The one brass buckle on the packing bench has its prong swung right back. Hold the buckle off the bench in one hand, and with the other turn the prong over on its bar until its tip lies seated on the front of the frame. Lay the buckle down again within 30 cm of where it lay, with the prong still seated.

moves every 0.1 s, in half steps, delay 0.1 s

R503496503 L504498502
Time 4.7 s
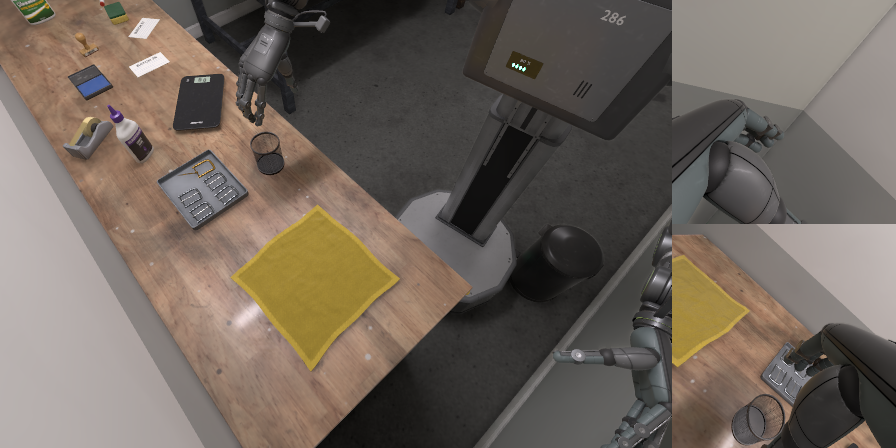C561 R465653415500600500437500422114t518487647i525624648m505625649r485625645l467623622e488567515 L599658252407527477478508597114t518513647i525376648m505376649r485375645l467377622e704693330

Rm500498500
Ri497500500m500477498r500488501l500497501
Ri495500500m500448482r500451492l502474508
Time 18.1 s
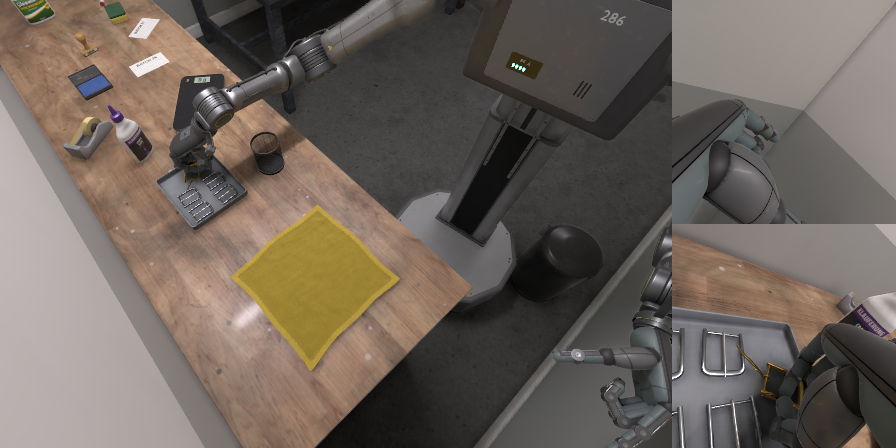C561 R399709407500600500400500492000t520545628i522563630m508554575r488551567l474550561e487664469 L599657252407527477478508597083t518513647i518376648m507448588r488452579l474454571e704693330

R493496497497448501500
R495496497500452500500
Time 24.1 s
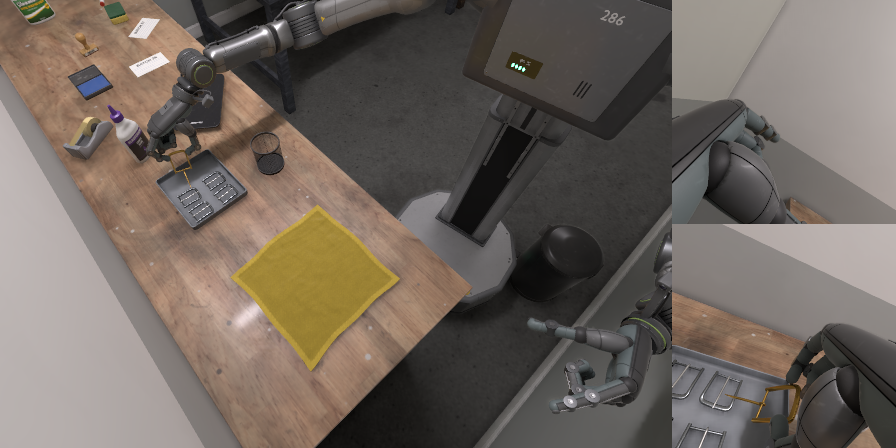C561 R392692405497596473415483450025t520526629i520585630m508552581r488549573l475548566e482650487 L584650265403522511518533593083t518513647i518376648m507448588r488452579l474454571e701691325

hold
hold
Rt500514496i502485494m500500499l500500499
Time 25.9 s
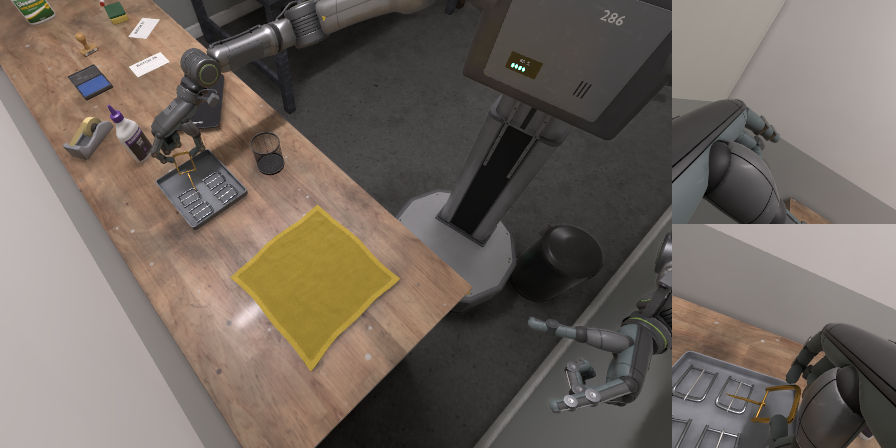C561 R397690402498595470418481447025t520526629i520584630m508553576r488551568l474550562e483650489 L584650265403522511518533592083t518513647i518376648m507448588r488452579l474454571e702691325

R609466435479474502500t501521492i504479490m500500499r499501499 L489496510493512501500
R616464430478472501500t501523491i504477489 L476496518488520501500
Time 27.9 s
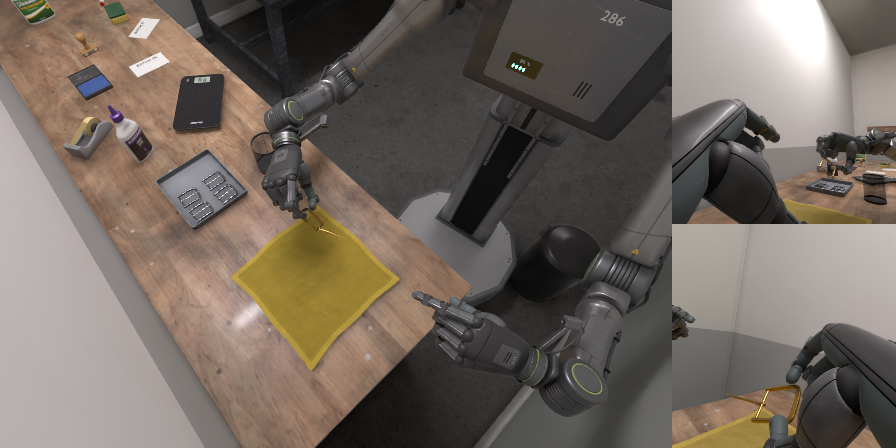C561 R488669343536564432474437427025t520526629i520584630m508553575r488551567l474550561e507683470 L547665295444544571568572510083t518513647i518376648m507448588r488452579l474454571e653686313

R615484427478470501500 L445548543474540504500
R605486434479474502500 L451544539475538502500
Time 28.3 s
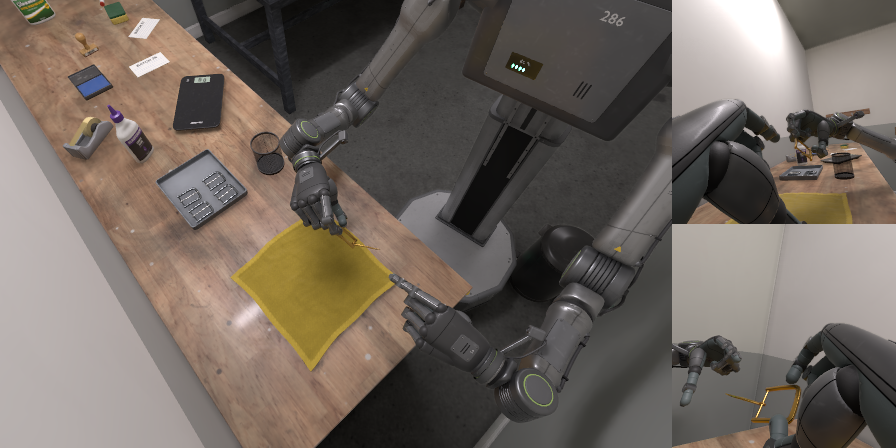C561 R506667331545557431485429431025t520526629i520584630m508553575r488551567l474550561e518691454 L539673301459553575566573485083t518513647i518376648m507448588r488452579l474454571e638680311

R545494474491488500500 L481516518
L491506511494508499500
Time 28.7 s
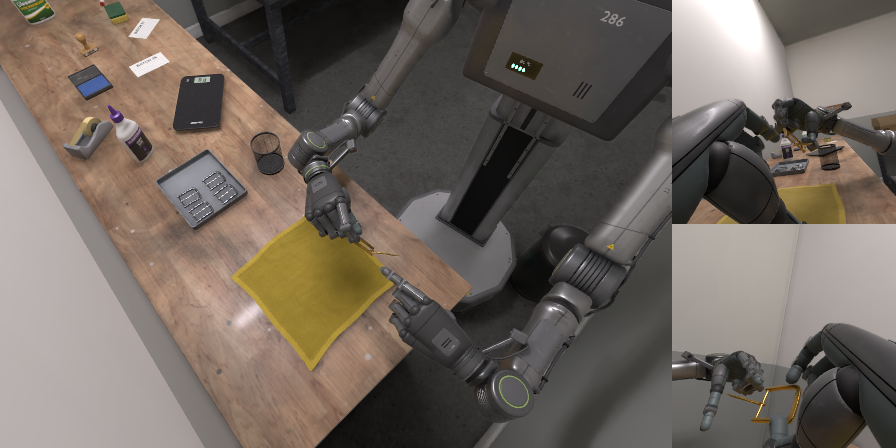C561 R513666327550553432489426434025t520526629i520584630m508553575r488551567l474550561e523694446 L536676304465556575564572475083t518513647i518376648m507448588r488452579l474454571e630676311

Rt499511496i502488495
Rr500500499
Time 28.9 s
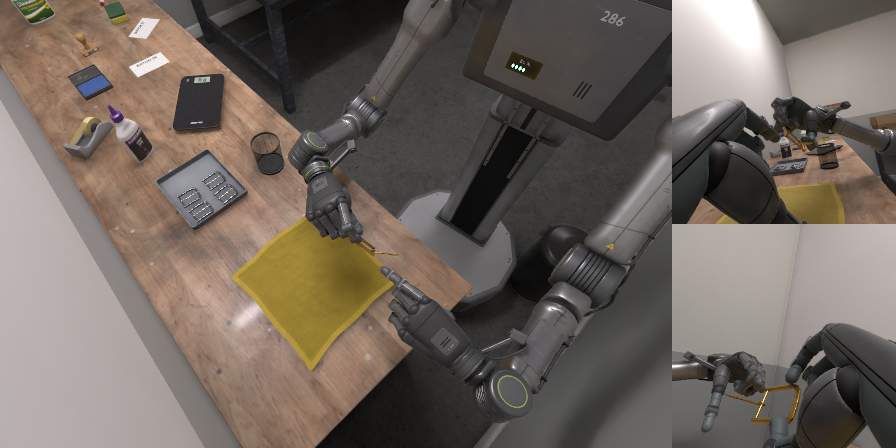C561 R513666327550553432490425434026t520526629i520584630m508554573r488552566l473550560e524694446 L536676304466557575565572475083t518513647i518376648m507448588r488452579l474454571e630675310

R502498501m500500501l501499500
hold
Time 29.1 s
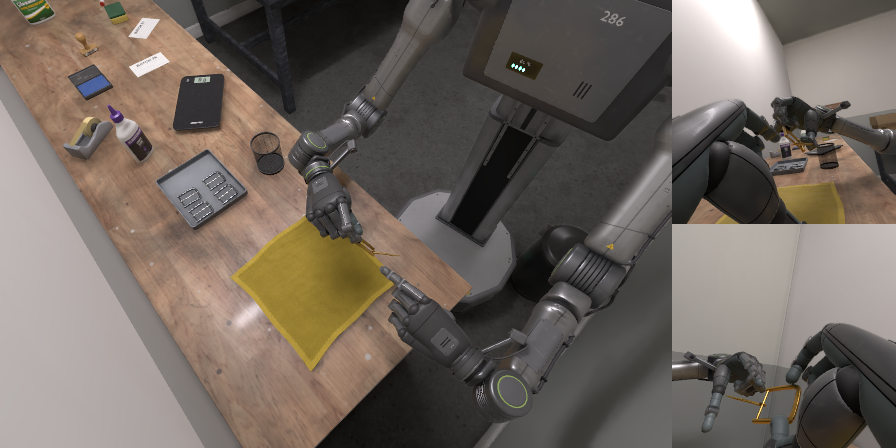C561 R513666327550553432490425434026t519526629i520584630m508554574r488551565l473550560e524694446 L536676304466557575565572475083t518513647i518376648m507448588r488452579l474454571e630675310

hold
R502500501
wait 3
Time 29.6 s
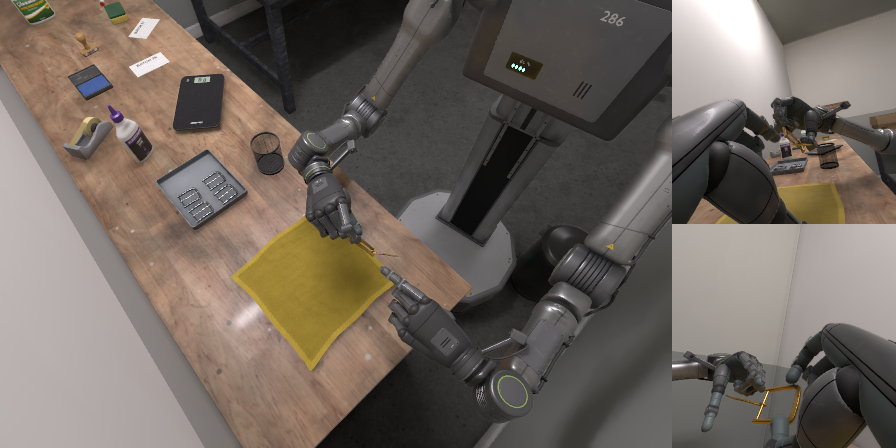C561 R513666327550553432490425434026t519526629i520584630m508554574r488551565l474550560e524694446 L536676304466557575565572475083t518513647i518376648m507448588r488452579l474454571e630675310

hold
L502504510
L502512519
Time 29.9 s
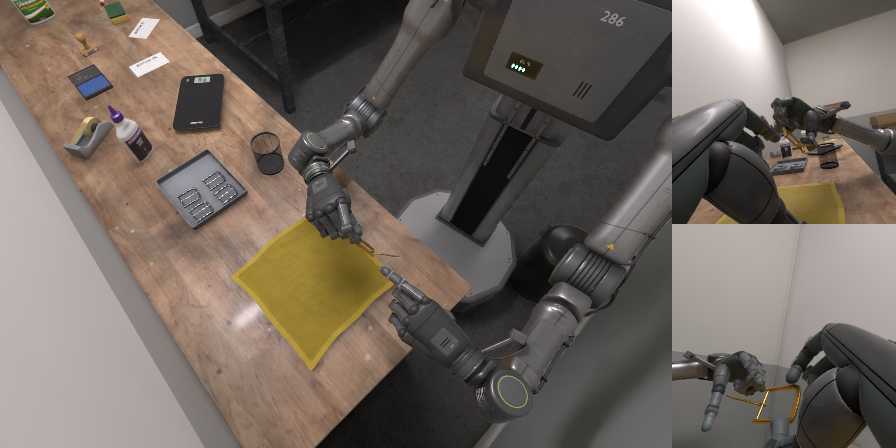C561 R513666327550553432489425434026t519526629i520584630m508554574r488551565l474550560e524694446 L536676304466557575565572475083t518513647i518376648m507448588r488452579l474454571e630675310

L503526532
L504534539
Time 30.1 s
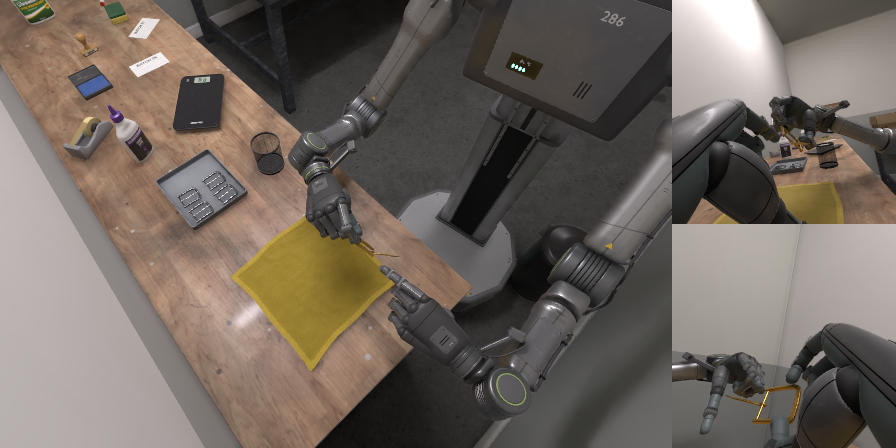C561 R513666327550553432489425434026t519526629i520584630m508554574r488551565l474550560e524694446 L536678306466557575565572475083t518513647i518376648m507448588r488452579l474454571e630676311

L504536544
L505530542
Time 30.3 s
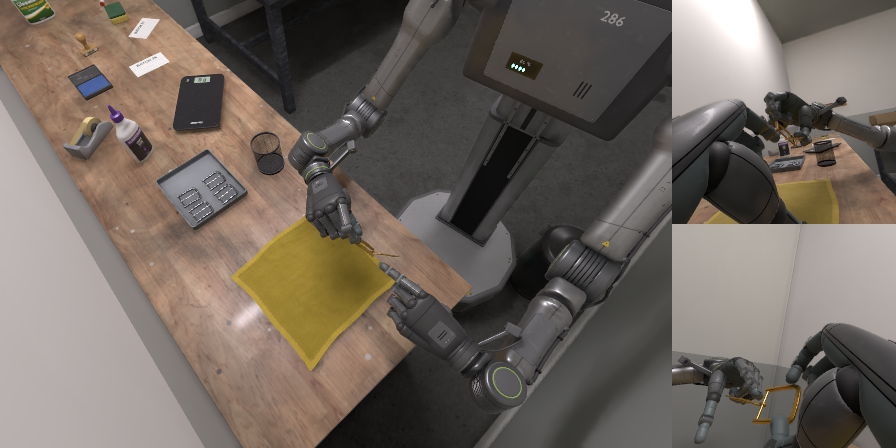C561 R513666327550553432489425434026t519526629i520584630m508554574r488551565l474550560e524694446 L536681309466557575565572475083t518513647i518376648m507448588r488452579l474454571e630678314

L508516539
L513504534
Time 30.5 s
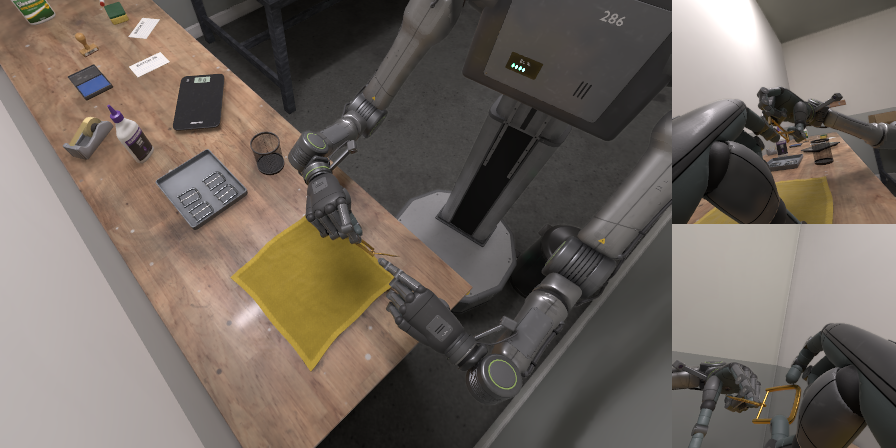C561 R513666327550553432489425434026t519526629i520584630m508554574r488551565l474550560e524694446 L536683312466557575565572475083t518513647i518376648m507448588r488452579l474454571e630680317

L513490530
Rt501511496r500500501l501500501 L512482527
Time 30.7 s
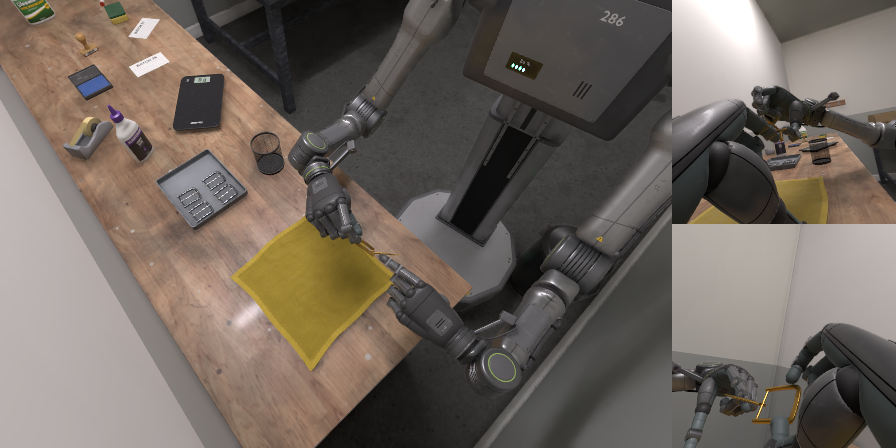C561 R513666327550553432489425434026t519526629i520584630m508554574r488551565l474550560e524694446 L537683315466557575565572475083t518513647i518376648m507448588r488452579l474454571e631682319

L507476528
L503474528
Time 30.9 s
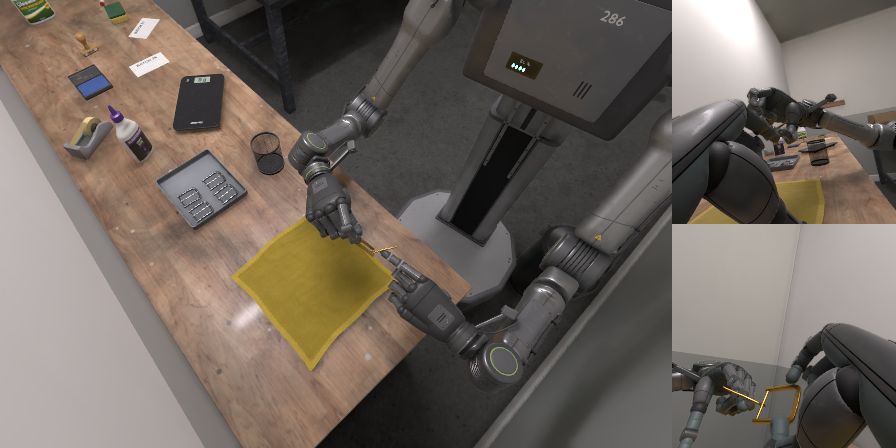C561 R513666327550553432489425434026t519525629i520584630m508554574r488551566l474550560e524694446 L538682317466557575565572475083t518513647i518376648m507448588r488452579l474454571e632684321

L496474527
L490476526
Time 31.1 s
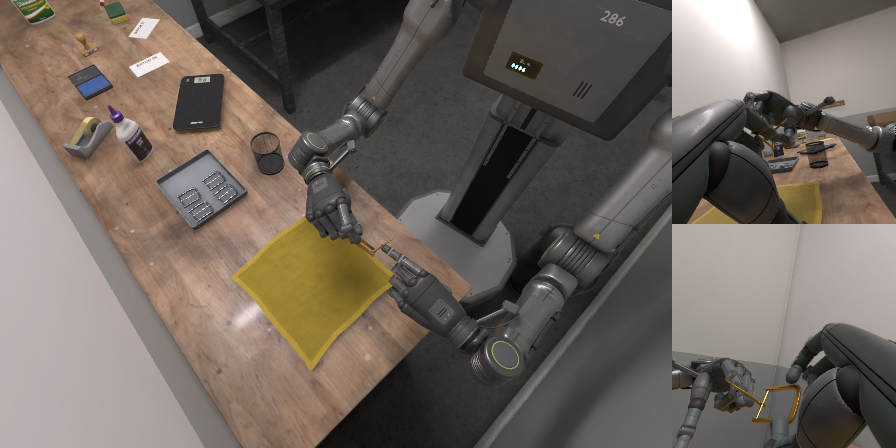C561 R513666327550553432489425434026t519525629i520584630m508554574r488551567l474550561e524694446 L538680319466557575565572475083t518513647i518376648m507448588r488452579l474454571e632685323

L484478526
L478482523
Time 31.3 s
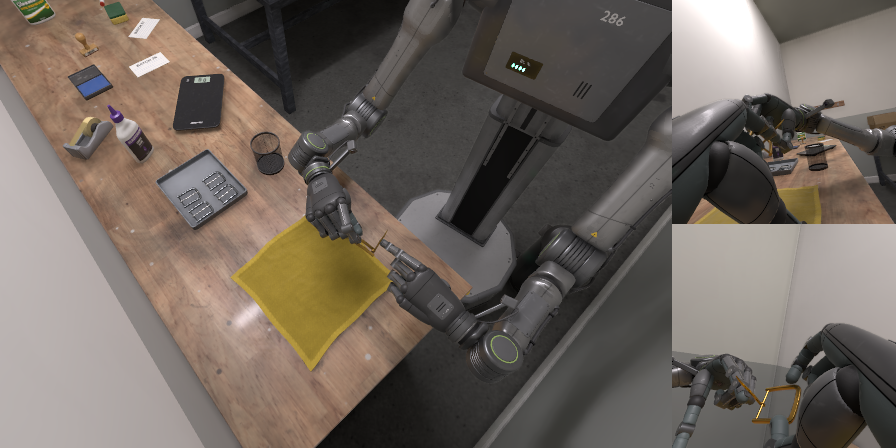C561 R513666327550553432489425434026t519525629i520584630m508554574r488551567l474550561e524694446 L537679321466557575565572475083t518513647i518376648m507448588r488452579l474454571e631685324

L474486519
L471490515
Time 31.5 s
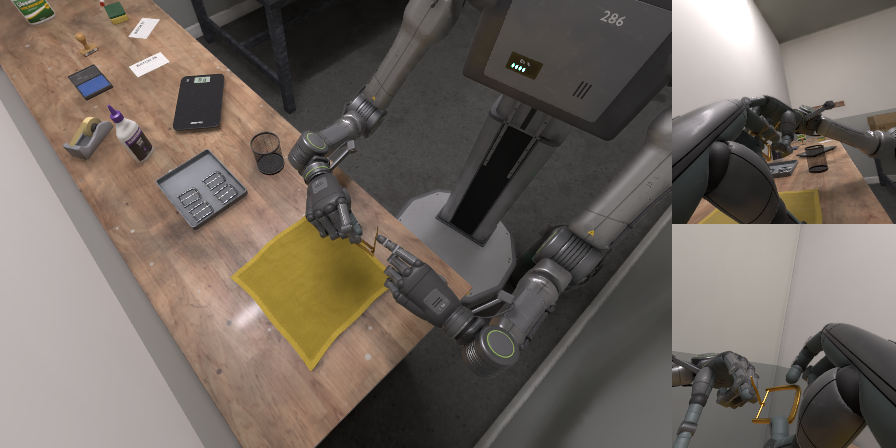C561 R513666327550553432489425434026t519525629i520584630m508554574r488551567l474550561e524694446 L535677322466557575565572475083t518513647i518376648m507448588r488452579l474454571e630685325

L473494510
L480496506500498500500
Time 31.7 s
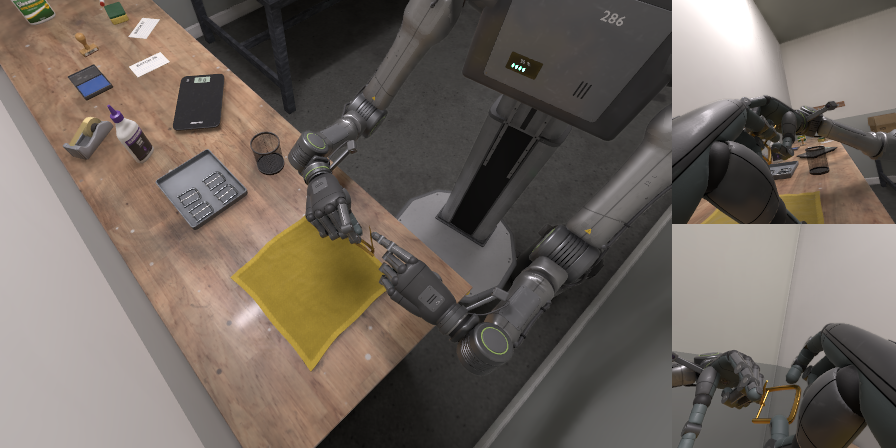C561 R513666327550553432489425434026t519525629i520584630m508554574r488551567l474550561e524694446 L532677324466557575565572475083t518513647i518376648m507448588r488452579l474454571e628684326

hold
hold
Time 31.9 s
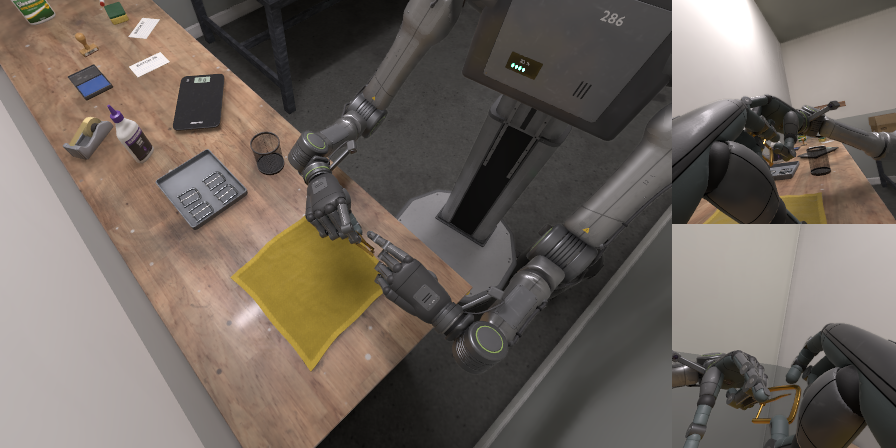C561 R513666327550553432489425434026t519525629i520584630m508554574r488551567l474550561e524694446 L530677324466557575565572475083t518513647i518376648m507448588r488452579l474454571e626683326

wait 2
L508492497
R501498503 L516486494
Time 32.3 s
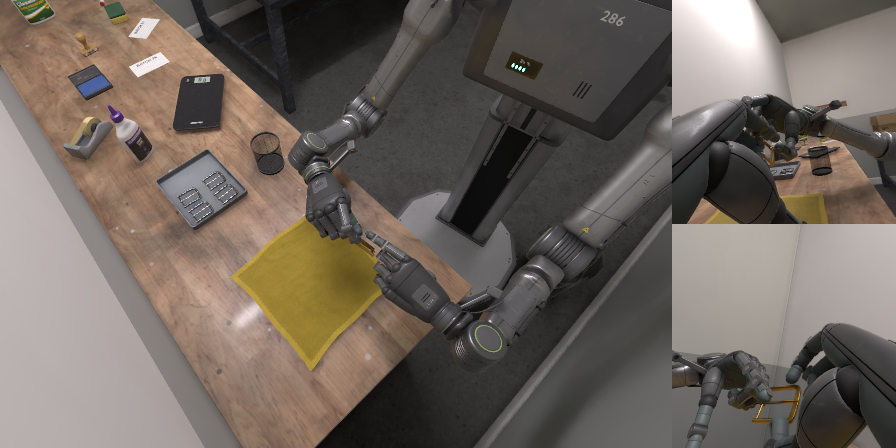C561 R513666327550553432489425434026t519525629i520584630m508554574r488551567l474550561e524694446 L530677324465557575565572475083t518513647i518376648m507448588r488452579l474454571e626683326

R491498509503502499500 L528478487
R476500518506506501500 L542470480
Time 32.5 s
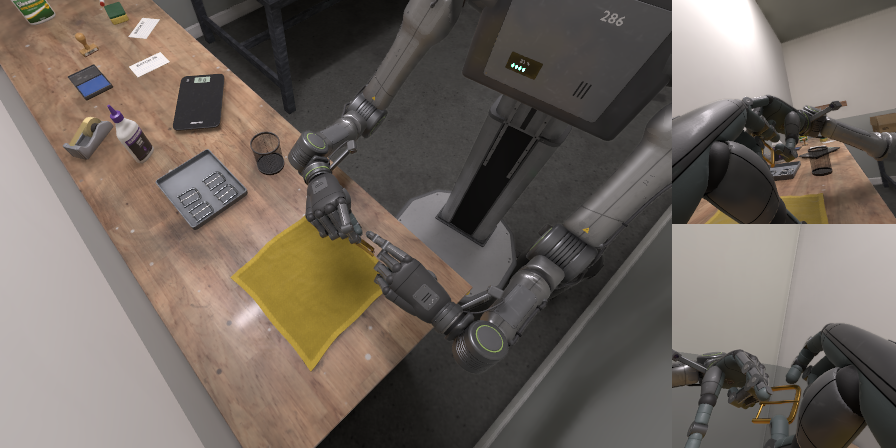C561 R513666327550553432489425434026t519525629i520584630m508554574r488551567l474550561e524694446 L530676324465557574565572475083t518513647i518376648m507448588r488452579l474454571e626683326

R451504535513512500500 L557462471
R426506550520518500500 L568458467
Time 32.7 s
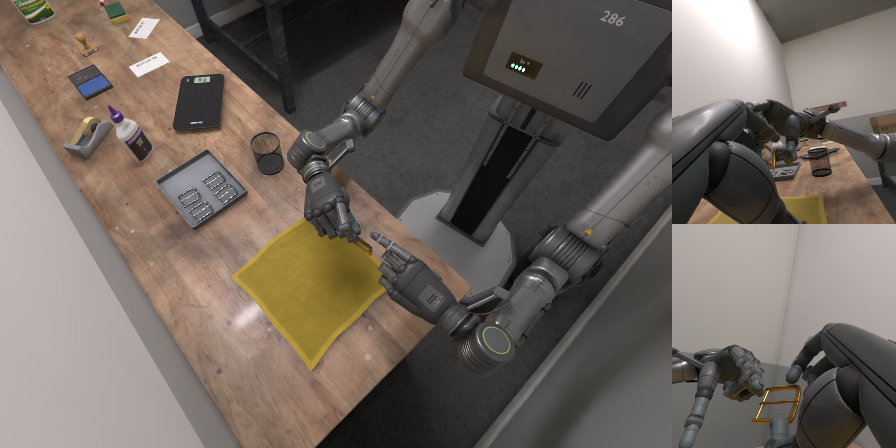C561 R511666328549554432489426433026t519525629i520584630m508554574r488551567l474550561e523694447 L533674322465557574565572475083t518513647i518376648m507448588r488452579l474454571e628684325

R405508564524522500500 L578458463
R390510573527526499500 L588464461
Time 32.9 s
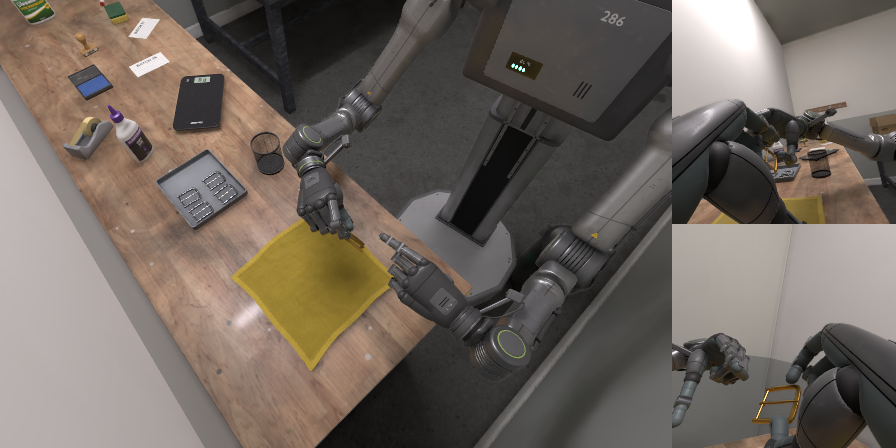C561 R506667331547557432486429431026t519525629i520584630m508554574r488551567l474550561e519692452 L538671320465557574565572475083t518513647i518376648m507448588r488452579l474454571e632684322

R381512577529528500500t501511496 L598474459
R378514578529528500500t501512496i502487495 L603480457
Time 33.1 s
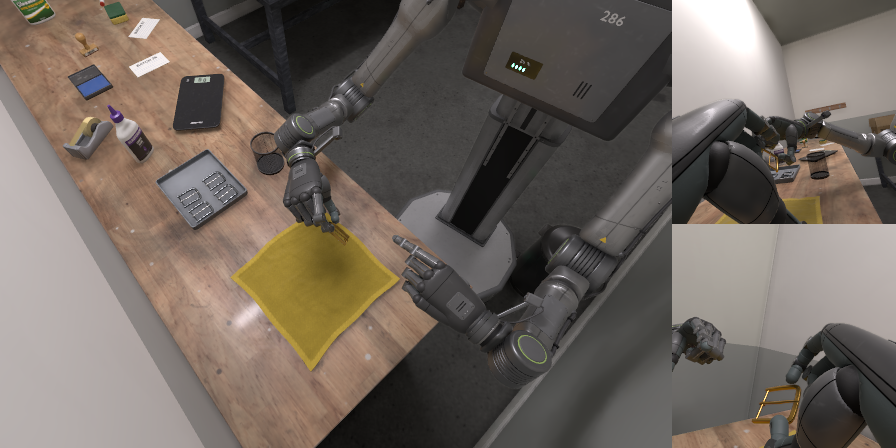C561 R498668337543562434481435427026t519525629i520584630m508554574r488551567l474550561e513688459 L544668317465557574565572475083t518513647i518376648m507448588r488452579l474454571e637685319

R378514578530530501500t502514495i503485494 L600486460
R378516578531530499500t501517494i503483493 L591488465
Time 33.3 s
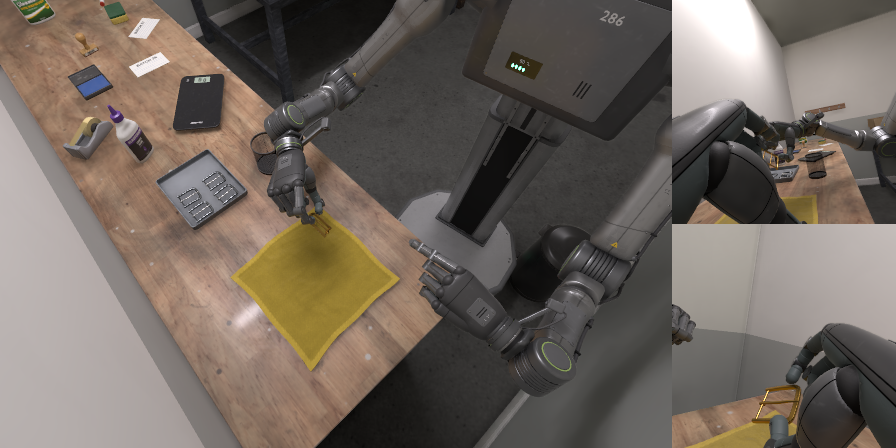C561 R488670343538567436475441424026t519525629i520584630m508554574r488551567l474550561e506683467 L552666313465557574565572475083t518513647i518376648m507448588r488452579l474454571e643685316

R376516578531530499500t501519493i503481491 L572492473
R376518578531528499500t501521492i503479490 L552494482
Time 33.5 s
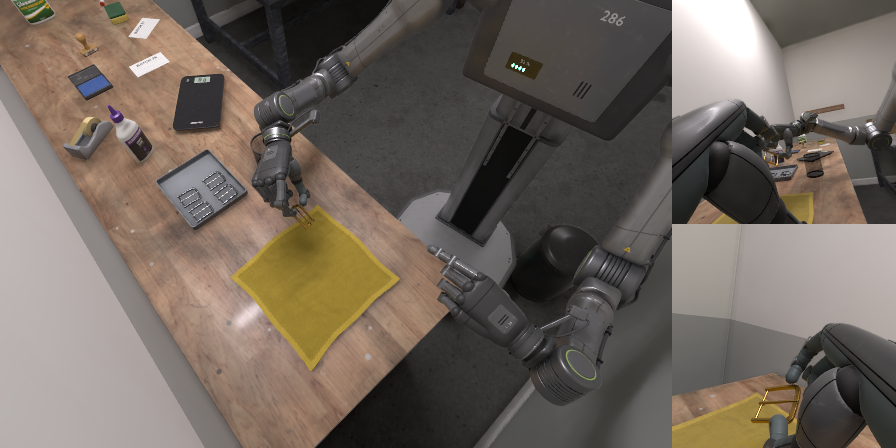C561 R478671349533572439469447421026t520525629i520584630m508554574r488551567l474550561e501678474 L559665310465557574565572475083t518513647i518376648m507448588r488452579l474454571e650685313

R376520578530528501500t502523491i504477489 L531496490
R376522578530528501500
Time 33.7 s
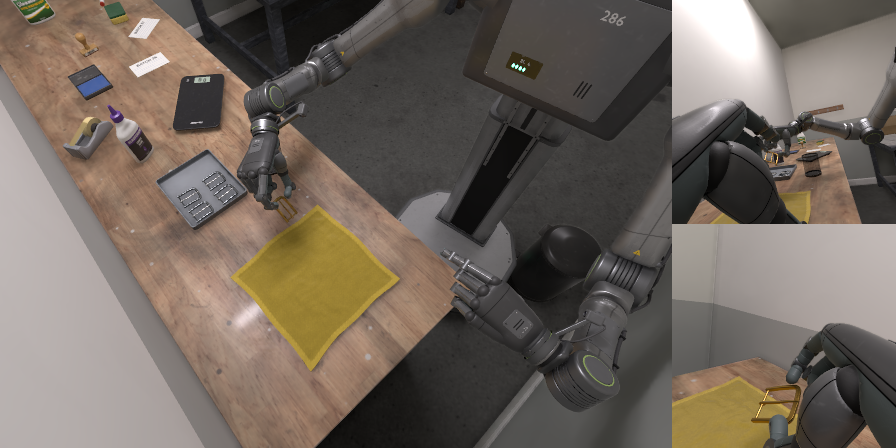C561 R467673355529577443462454420026t520525629i520584630m508554574r488551567l474550561e496672479 L564665308465557574565572475083t518513647i518376648m507448588r488452579l474454571e654685311

R376524578530530501500
R379524577530530501500
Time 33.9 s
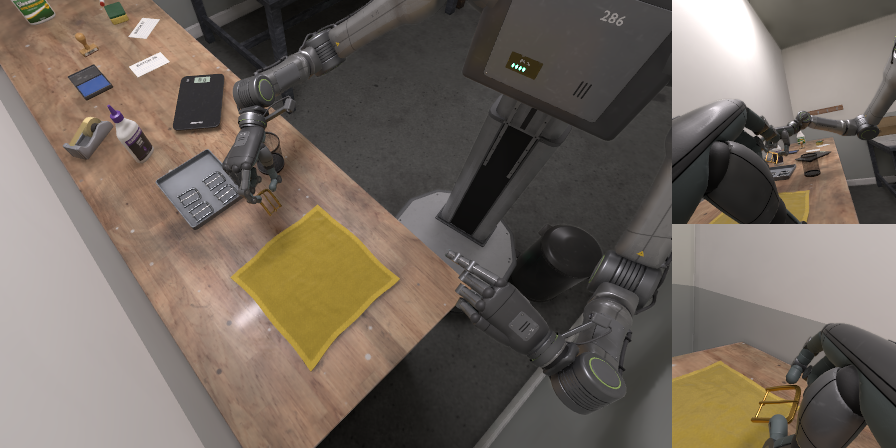C561 R457675362525581447456461419026t520525629i520584630m508554574r488551567l474550561e493667483 L565665308465557574565572475083t518513647i518376648m507448588r488452579l474454571e655685311

R379526577530530501500 L504498500
R379526577530528501500
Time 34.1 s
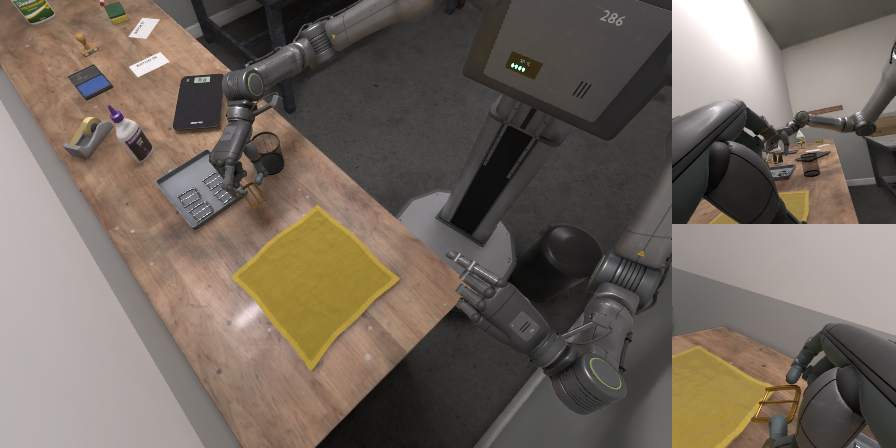C561 R447678368521585452450468420026t520525629i520584630m508554574r488551567l474550561e490662486 L565665308465557574565572475083t518513647i518376648m507448588r488452579l474454571e656685311

R379528577530528501500
R377530576530528501500
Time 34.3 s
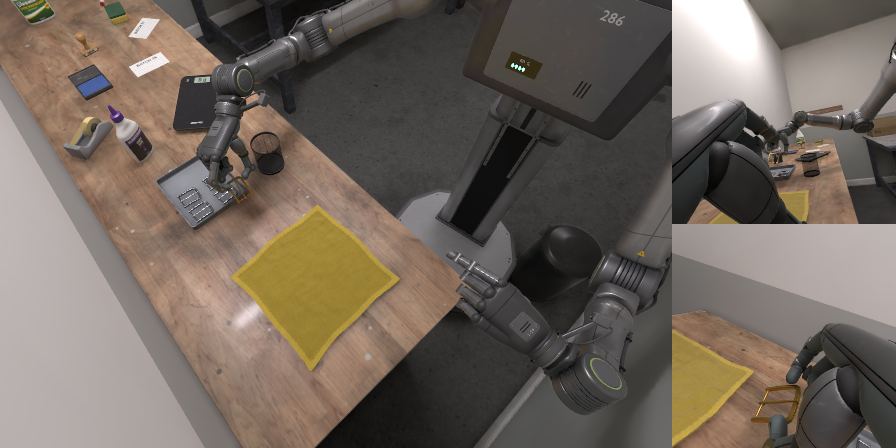C561 R437680374518589458443474422026t520525629i520584630m508554574r488551567l474550561e488658487 L565665308465557574565572475083t518513647i518376648m507448588r488452579l474454571e656685311

R378532574530528501500
R378532574530528501500
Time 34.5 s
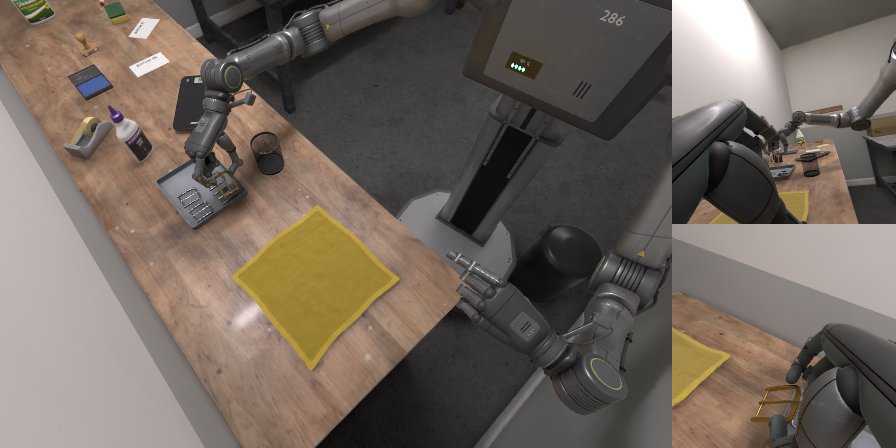C561 R427683380515592464438481424026t520525629i520584630m508554574r488551567l474550561e485655487 L565665308465557574565572475083t518513647i518376648m507448588r488452579l474454571e656685311

R381534573530528501500
R383536572530528501500
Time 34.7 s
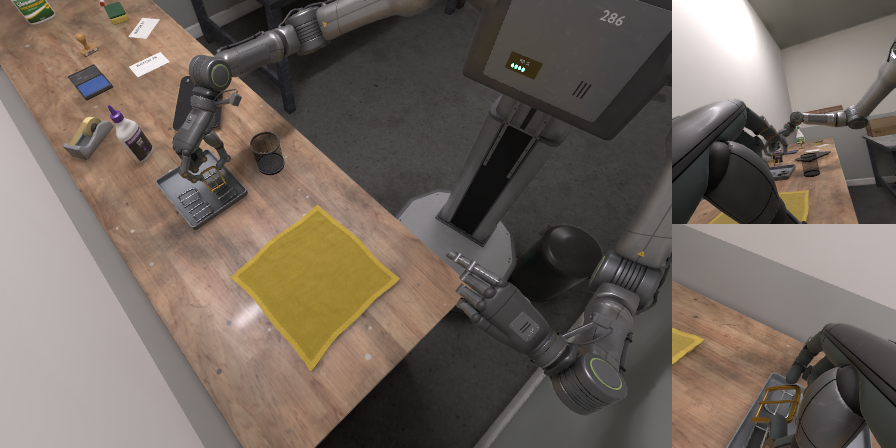C561 R417686387513595470432487428026t520525629i520584630m508554574r488551567l474550561e483652485 L565665308465557574565572475083t518513647i518376648m507448588r488452579l474454571e656685311

R396540564528526502500
R411546554524522500500
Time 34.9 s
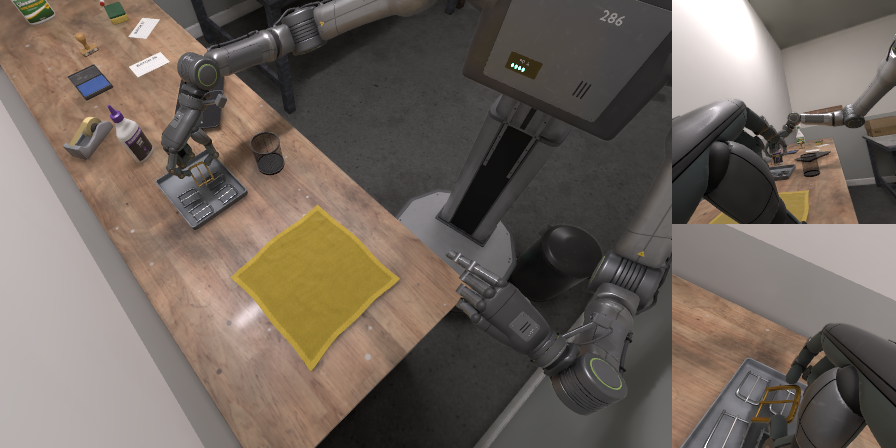C561 R407689393512597477427493432026t520525629i520584630m508554574r488551567l474550561e481651482 L565665308465557574565572475083t518513647i518376648m507448588r488452579l474454571e656685311

R438554540517516501500
R462558526513510501500
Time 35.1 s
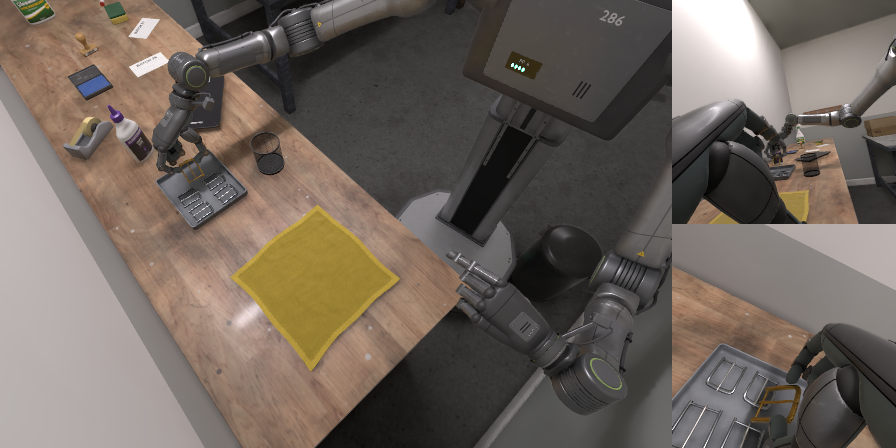C561 R399692398511598483422497437026t520525629i520584630m508554574r488551567l474550561e479649478 L565665308465557574565572475083t518513647i518376648m507448588r488452579l474454571e656685311

R480554515
R491548509
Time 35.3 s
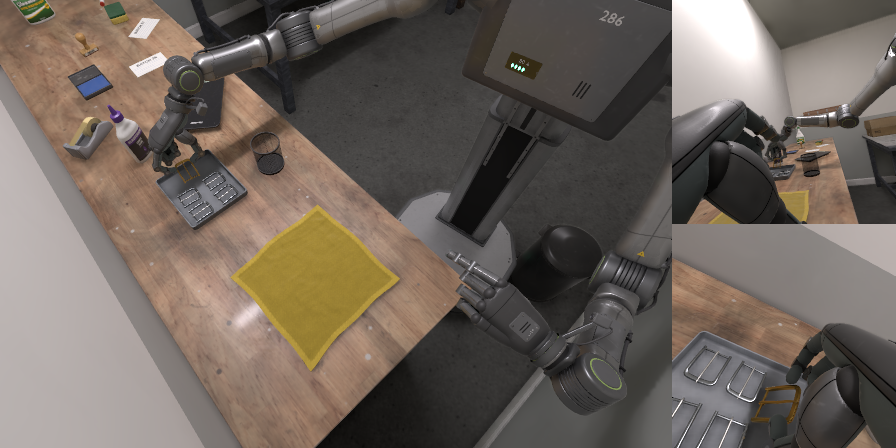C561 R395697401510598486420500440026t520525629i520584630m508554574r488551567l474550561e479650474 L565665307465557574565572475083t518513647i518376648m507448588r488452579l474454571e656685311

R496536509
R495528511t500519493i504481492r500501499
